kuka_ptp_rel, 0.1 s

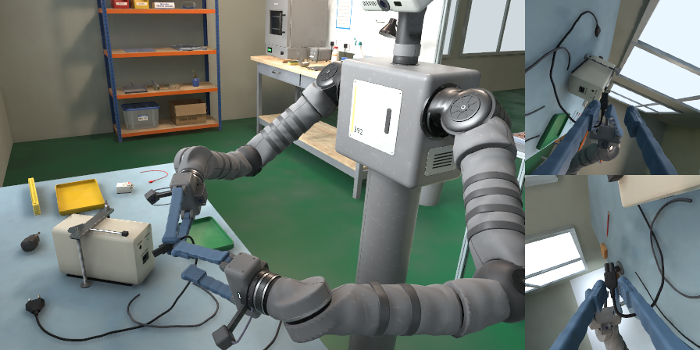R joints 44 17 -43 91 -128 50 -118, 659 86 148, 46 83 -32, -26 -22 -94, 18. L joints 37 45 -35 84 -63 52 14, 659 180 160, 46 -89 -8, 26 4 97, 40. Camera 830 810 591, -42 -83 -38, -89 45 1

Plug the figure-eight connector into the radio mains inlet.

R: PTP_REL {A1 1.86, A2 0.33, A3 -2.15, A4 0.76, A5 -4.31, A6 3.58, A7 2.59}
R: GRIP(0.4)
L: PTP_REL {A1 -0.85, A2 1.28, A3 0.88, A4 0.47, A5 0.79, A6 0.83, A7 -0.63}
